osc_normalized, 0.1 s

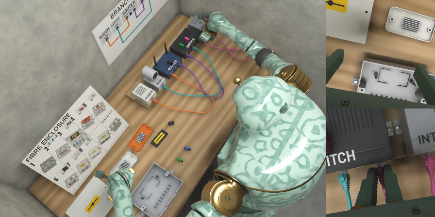R 577 -474 62, 41 0 -91, 0 -100 0, 12. L 417 385 158, 27 0 -96, 0 -100 0, 110. Base. Camera 39 397 1303, 34 -30 -89, -81 -58 -11

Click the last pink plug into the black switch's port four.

[0.000, 0.000, 0.000, 0.000, 0.000, 0.000, 1.00, 0.000, 0.000, 0.000, 0.000, 0.000, 0.000, -1.00, 0.000, 0.000, 0.000]
